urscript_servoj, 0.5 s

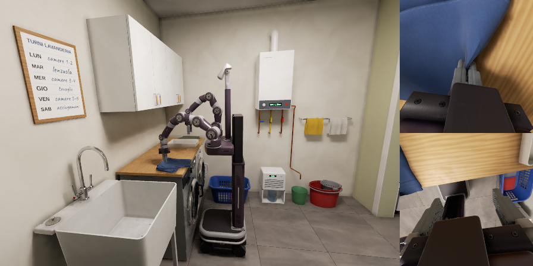R joints 7 -7 23 113 0 50 -8, 353 -228 1123, 1 0 -100, 1 -100 0, 94. L joints -12 51 15 74 -12 47 112, 518 126 915, -8 17 -98, 100 3 -7, 7. Torso joints 768. Base. Camera -65 1630 1484, 16 -97 -19, -99 -16 -3
servoj([0.1299, -0.1178, 0.4027, 1.9680, -0.0030, 0.8811, -0.1342]) # right
rq_move(0) # right
servoj([-0.2099, 0.8950, 0.2671, 1.2840, -0.2082, 0.8158, 1.9609]) # left
rq_move(235) # left
set_torso([0.768])
set_base([0.000, 0.000, 0.0000])

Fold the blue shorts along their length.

servoj([0.1301, -0.1191, 0.4031, 1.9694, -0.0029, 0.8798, -0.1344]) # right
servoj([-0.2348, 0.6070, 0.3240, 1.5241, -0.2577, 0.7311, 2.0342]) # left
rq_move(242) # left
